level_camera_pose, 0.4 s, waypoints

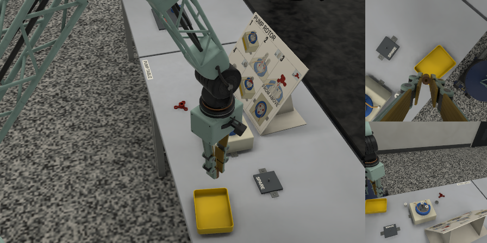R 67 967 846, 1 100 2, -73 2 -69, 21. Camera 1140, -2 68 73, 100 3 0
R517742462501600502427502431021

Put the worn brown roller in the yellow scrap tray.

R515757454500600500427500431000
